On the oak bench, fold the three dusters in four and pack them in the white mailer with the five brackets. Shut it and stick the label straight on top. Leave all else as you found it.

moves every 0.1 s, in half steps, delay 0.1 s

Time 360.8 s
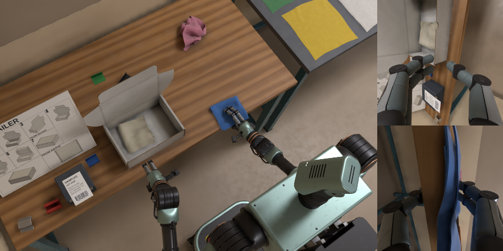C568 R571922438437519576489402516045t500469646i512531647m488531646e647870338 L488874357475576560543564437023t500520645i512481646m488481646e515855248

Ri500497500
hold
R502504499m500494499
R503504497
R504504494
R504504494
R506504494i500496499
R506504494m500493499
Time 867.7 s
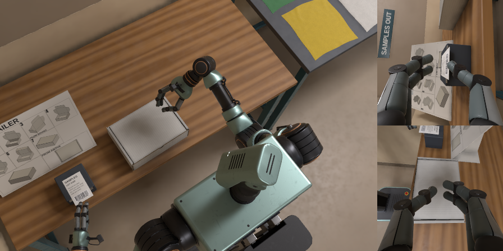C568 R497860419437568462441489580010t500486646i512513646m488513646e578839378 L425894325499505600504600495026t500522646i512479647m488479647e472833241

R493488517496502501500 L491522497508496506500
R497492509498502501500 L496512499505498503500
L500504500
hold
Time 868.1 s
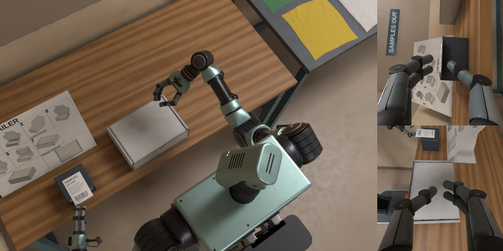C568 R495858423436567462443492581010t500486646i512513646m488513646e577838381 L423899325497500600500600500026t500522646i512479647m488479647e471837248

hold
hold
hold
L503498501
L501498504
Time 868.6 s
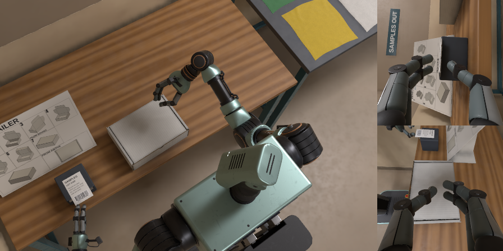C568 R495858422436567462443491581010t500486646i512513646m488513646e577838381 L423899324497500600500600500026t500522646i512479647m488479647e471837248

L502498508
L501498510
L502496512
L502496512
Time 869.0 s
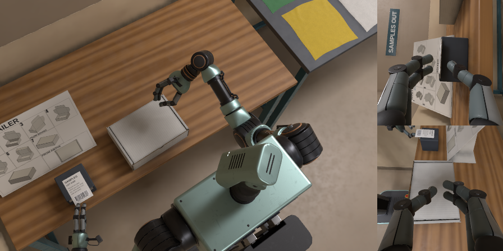C568 R495858422436567462443491581010t500486646i512513646m488513646e577838381 L423899326497500600500600500026t500522646i512479647m488479647e471837249

L501498510
L501498510
L501498510
L502498512
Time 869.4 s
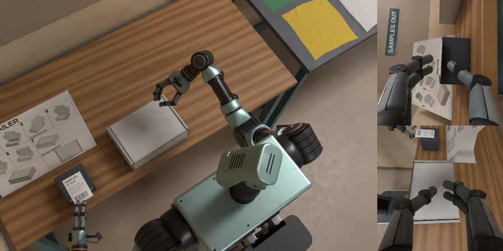C568 R495858422436567462443491581010t500486646i512513646m488513646e577838381 L423898328497500600500600500026t500522646i512479647m488479647e471837250

L502498512
L504498511
L502496512499500503500
L502498512
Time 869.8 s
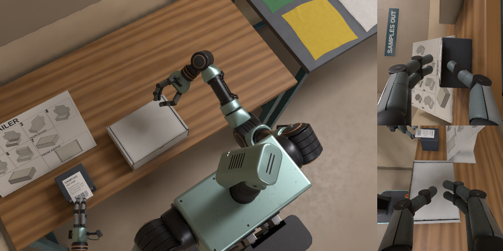C568 R495858422436567462443491581010t500486646i512513646m488513646e577838381 L423899331497500600500600500026t500522646i512479647m488479647e472838251

L501498510
L501498510
L501496508
L502498506
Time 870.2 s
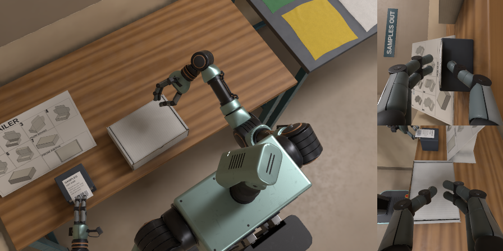C568 R495858422436567462443491581010t500486646i512513646m488513646e577838381 L422898334497500600499600500026t500522646i512479647m488479647e472838252

L503498503
hold
hold
hold
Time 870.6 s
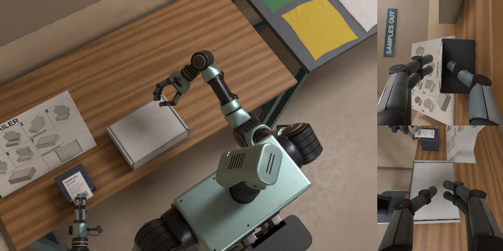C568 R495858422436567462443491581010t500486646i512513646m488513646e577838381 L423898334497500600499600500026t500522646i512479647m488479647e472838253

L502498499502500499500t500494500i500505500m500505500
hold
Lt500494500i500505500m500505500
Lt500494500i500505500m500505500
Lt500494500i500505500m500505500
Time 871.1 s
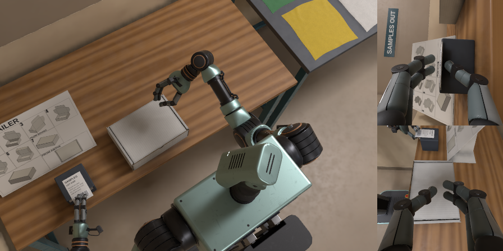C568 R495858422436567462443491581010t500486646i512513646m488513646e577838381 L423899335497500600500600500015t500516646i512484647m488484647e472839253

Lt500494500i500505500m500505500
Lt500494500i500506500m500505500
Lt500494500i500506500m500505500
Li500506500m500505500
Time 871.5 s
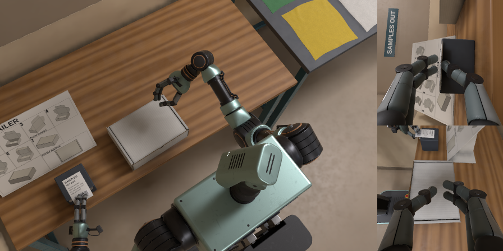C568 R495858422436567462443491581010t500486646i512513646m488513646e577838381 L423898335497500600500600500004t500509646i512489647m488489647e472839253

Li500501500m500505500
Lt500496498i500503498m500502499
Lt500493496i500505497m500503498
Lt500490495i500508497m500505497
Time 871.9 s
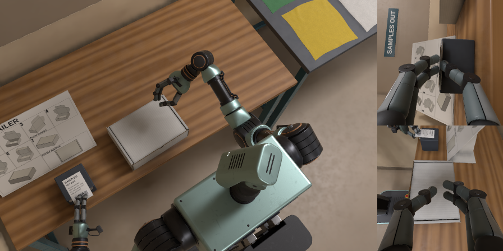C568 R495858422436567462443491581010t500486646i512513646m488513646e577838381 L423898334497500600500600500000t500507646i512492647m488492647e472839253

hold
Li500508497
hold
L501496497499500498500
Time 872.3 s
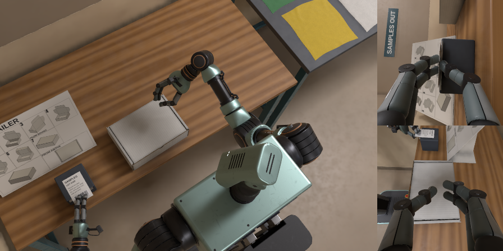C568 R495858422436567462443491581010t500486646i512513646m488513646e577838381 L423898335497500600500600500000t500506645i512492647m488493646e472839253

L501496497497500499500
L502496499495500497500
L502494499492500496500
L500490500489500493500
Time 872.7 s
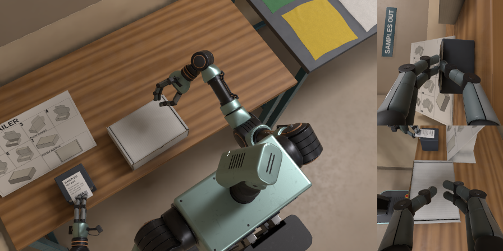C568 R495858422436567462443491581010t500486646i512513646m488513646e577838381 L423898335497502600502600498000t500506645i512492647m488493646e472838252

L500488500487500492500
L500488500487500492500
L501486502487500492500
L502498499503500501500
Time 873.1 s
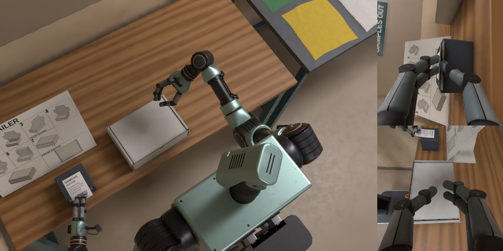C568 R495858422436567462443491581010t500486646i512513646m488513646e577838381 L422897335498512599508599488000t500507646i512493647m488493646e472835245

hold
hold
hold
hold
hold
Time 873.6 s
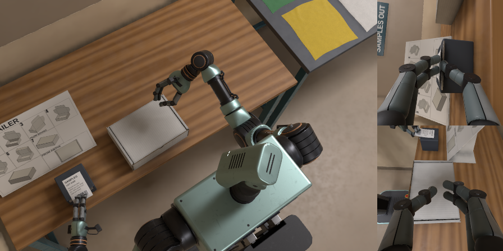C568 R495858423436567462443491581010t500486646i512513646m488513646e577838381 L422897335497510599506599490000t500507646i512493647m488493646e472836246

Lt500489495m500506498
Lt500486493i500509496m500507497
L502496499497500499500
L502492499495500497500m500508497
L502490499495500497500
L502486499494500496500
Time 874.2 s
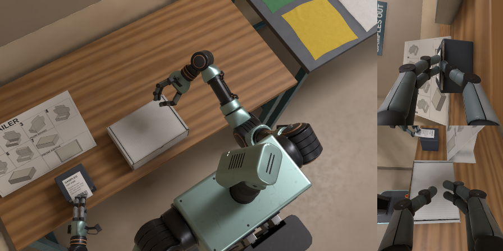C568 R495858422436567462443491581010t500486646i512513646m488513646e577838381 L422897335498512599507599488000t500507646i512493647m488494646e472835245

L503484501492500496500
L504498499501500502500
Li500507497m500505498
Lt500484492
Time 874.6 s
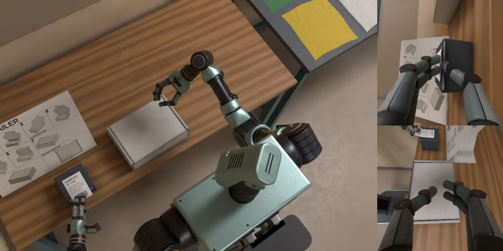C568 R495858422436567462443491581010t500486646i512513646m488513646e577838381 L422896335498515599509598485000t500508646i512495646m488495646e472834242

hold
hold
hold
hold
L504496499499500498500
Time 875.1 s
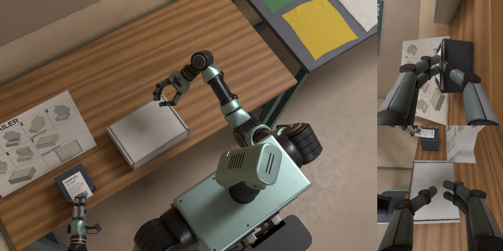C568 R495858422436567462443491581010t500486646i512513646m488513646e577838381 L422897335497514599508599486000t500507646i512494646m488494646e472834243

hold
L504496499495500497500
L504496499492500496500
L504496499489500493500
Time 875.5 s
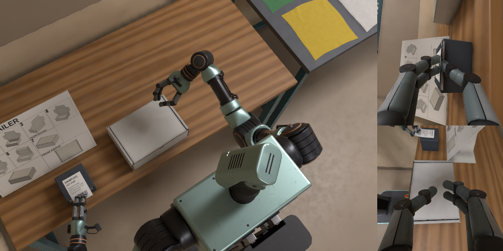C568 R495858422436567462443491581010t500486646i512513646m488513646e577838381 L422897335498516599510598485000t500507646i512494646m488494646e472834243

L504496499489500493500
L503496497489500493500
L503496497489500491500i500509496m500507496
L503496497487500492500
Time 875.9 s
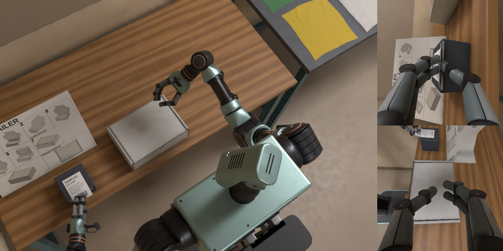C568 R495858422436567462443491581010t500486646i512513646m488513646e577838381 L422896335499524597516596476000t500506646i512493647m488493647e471831239

L503494497487500494500
L503492497489500493500
L503492497492500494500
L503490497494500496500
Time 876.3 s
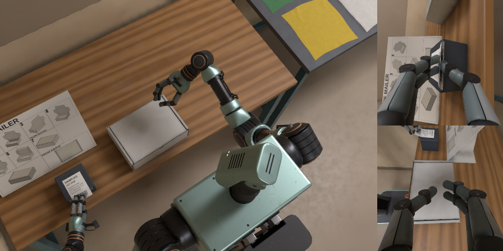C568 R495858423436567462443491581010t500486646i512513646m488513646e577838381 L423896335500532595521593469000t500505645i512493647m488492646e469828236

L502488499495500497500
L503490501
L501490502497500499500
L501490502
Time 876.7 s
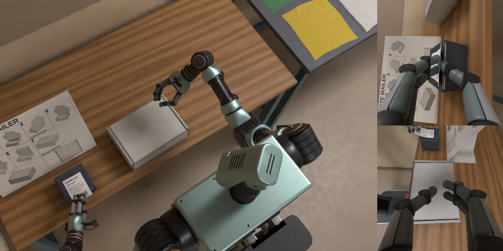C568 R495858422436567462443491581010t500486646i512513646m488513646e577838381 L423894335501535594522591466000t500505645i512493647m488492646e468827234

L500490500
L502494499
L502494499498500501500
hold
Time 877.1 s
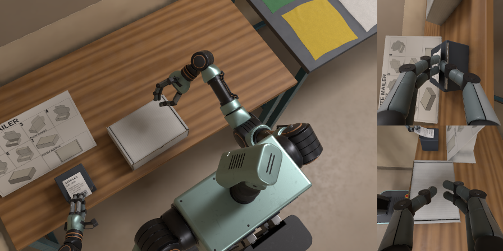C568 R495858422436567462443491581010t500486646i512513646m488513646e577838381 L422893335501535594523591465000t500505645i512493647m488492646e468826234

L502496499500500500500
L502498499
hold
hold
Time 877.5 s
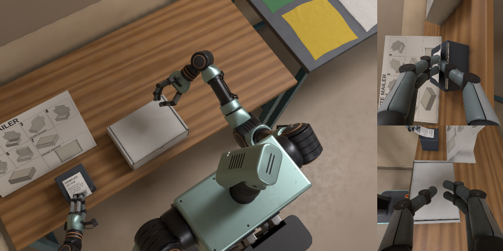C568 R495858422436567462443491581010t500486646i512513646m488513646e577838381 L422893335501536593523591465000t500505645i512493647m488492646e467826234

L504494499
L504486499
L503476497
L505468496
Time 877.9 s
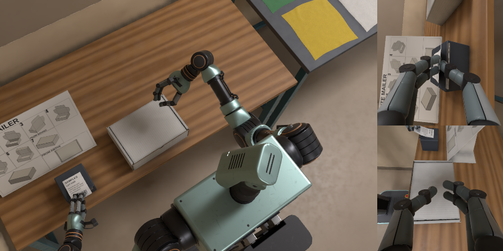C568 R495858422436567462443491581010t500486646i512513646m488513646e577838381 L422891335501536593523591465000t500505645i512493647m488492646e466824232

L506462498503500501500
L506458500
L507460502503500501500
L512462504
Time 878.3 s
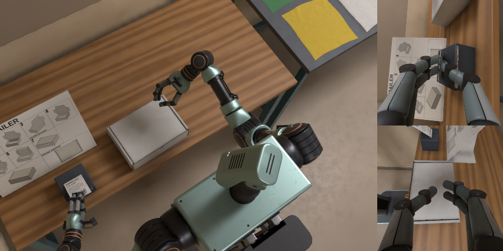C568 R495858422436567462443491581010t500486646i512513646m488513646e577838381 L423885335501535594523591466000t500505645i512493647m488492646e464819229

L516462511503500503500
L521462518
L526464521503500501500
L529466524503500501500
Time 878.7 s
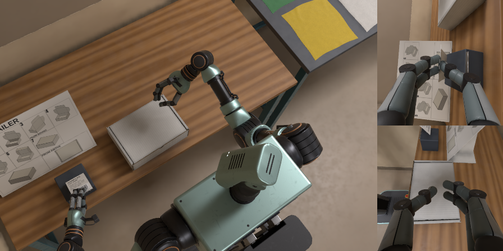C568 R495858422436567462443491581010t500486646i512513646m488513646e577838381 L426877337500534594521592467000t500505645i512493647m488492646e461814225

L529472524
L529476524503500501500
L529482524503500501500
L529486524
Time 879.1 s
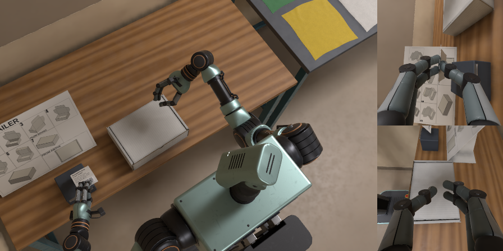C568 R495858422436567462443491581010t500486646i512513646m488513646e577838381 L431871342500533595521592468000t500505645i512493647m488492646e461813224

L528488527
L530488526
L530490526500502500500
L530490528
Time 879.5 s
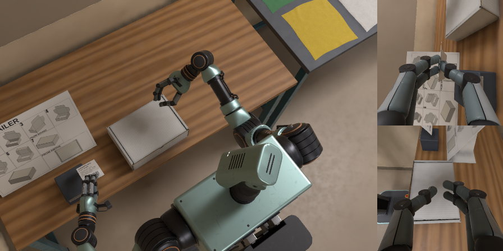C568 R495858422436567462443491581010t500486646i512513646m488513646e577838381 L437869348500532595521593469000t500505645i512493647m488492646e466818226

L531490530
L531492530
L531494530
L531494532
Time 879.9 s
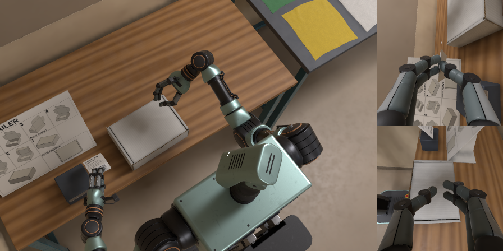C568 R495858422436567462443491581010t500486646i512513646m488513646e577838381 L443868355501532595520593469000t500505645i512493647m488492646e475826230

L531496530
L526496527
L518498517
L512498511
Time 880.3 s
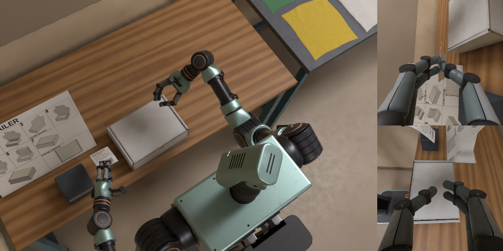C568 R496858423436567462443491581010t500486646i512513646m488513646e577838381 L449867361501532595520593469000t500505645i512493647m488492646e482833235

hold
L504498499
hold
hold
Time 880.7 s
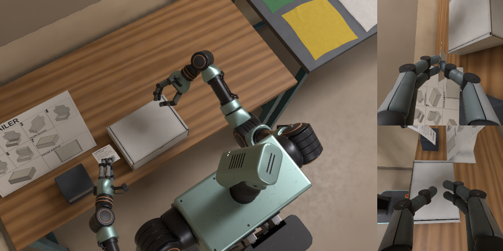C568 R495858422436567462443491581010t500486646i512513646m488513646e577838381 L450867362501532595520593468000t500505645i512493647m488492646e483833236

B500499501
B498493506
L502498499 B494481516
B489466529
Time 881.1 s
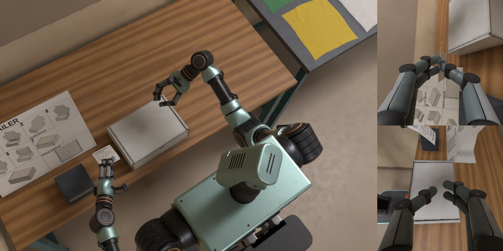C568 R495858422436567462442491581010t500486646i512513646m488513646e577838381 L450867361500532595521593469000t500505645i512493647m488492646e484833236

B486454539
B484446545
B483441550
B483440551
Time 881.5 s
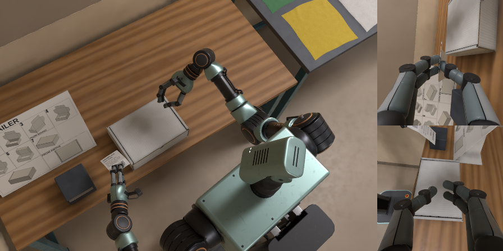C568 R502858421441567454433491573010t500486646i512513646m488513646e589838392 L465867355489532594524593471000t500505645i512493647m488492646e518833235

B484442550
B486449545
B488459536
B491470526
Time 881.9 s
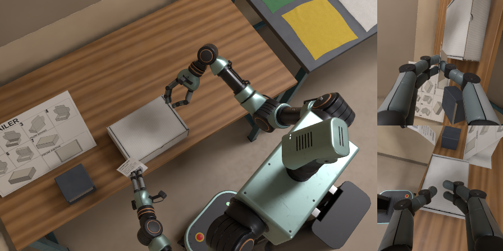C568 R507858421447567447424491564010t500486646i512513646m488513646e596838401 L479867351477532592527593474000t500505645i512493647m488492646e542833237

B495484514
hold
hold
hold
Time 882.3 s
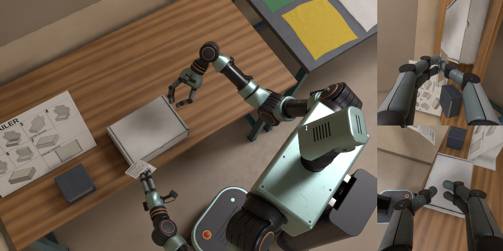C568 R510858421450566444421491561010t500486646i512513646m488513646e599838405 L485867350472532591529593476000t500505645i512493647m488492646e553833239

hold
hold
hold
hold
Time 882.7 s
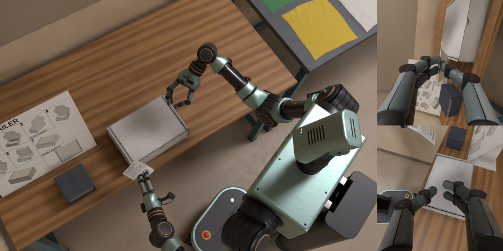C568 R509858420450567445421491561010t500486646i512513646m488513646e599838405 L483867349472532591529593476000t500505645i512493647m488492646e553833239

hold
Lt500487493i500510495m500508497
hold
hold
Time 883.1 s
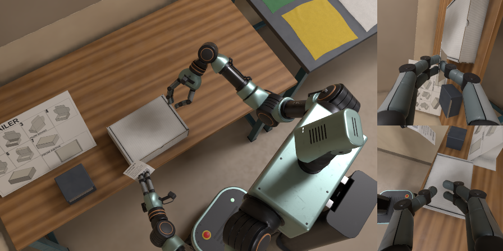C568 R509858421450567445421491561010t500486646i512513646m488513646e599838405 L484867349472532591529593476000t500505645i512493647m488492646e553833239

R502500499 L504498505
R500504500498502501500 L506498511500502500500
R496508501498504501500 L507498521500504500500
R493512504498506501500 L508500531500504500500
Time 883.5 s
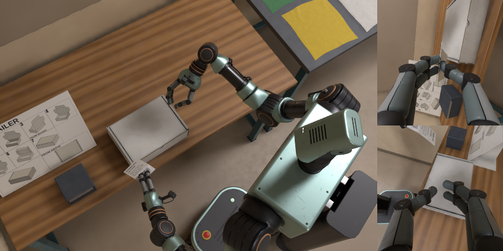C568 R509859421450566444421492561010t500486646i512513646m488513646e599838405 L484867351473532591529593476000t500505645i512493646m488492646e554835241

R490516503496506501500 L509500539500506500500
R490518503496506501500 L510502543500508500500
R489518504496506501500 L509502547500508500500
R489518504496508501500 L509502546500506500500
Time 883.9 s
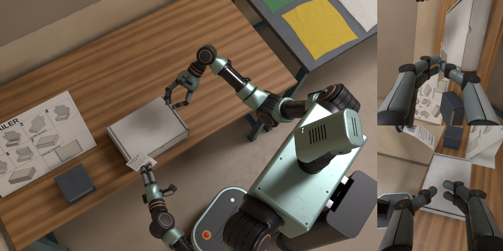C568 R507862421447565445424493564010t500486646i512513646m488513646e599838405 L486868358477532592528593475000t500505645i512493646m488492646e556840249

R489518504496508501500 L506504544500506500500
R490518503496508501500 L506504544500508500500
R488516502496508501500 L506504544500508500500
R488518502496506501500 L504504543498508501500
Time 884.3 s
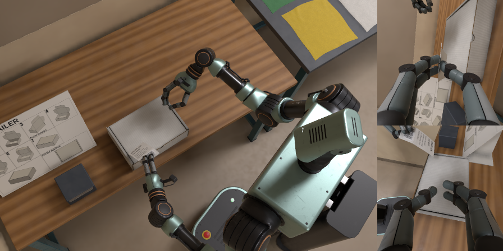C568 R503867423444563446428494569010t500486646i512513646m488513646e598838405 L487869369482532593526593474000t500505645i512493646m488492646e558845264

R489518504496506501500 L504506543498506501500
R489518504496508501500 L504506543500506500500
R489518504496508501500 L502508544500506500500
R490518501496508501500 L502508544500506500500
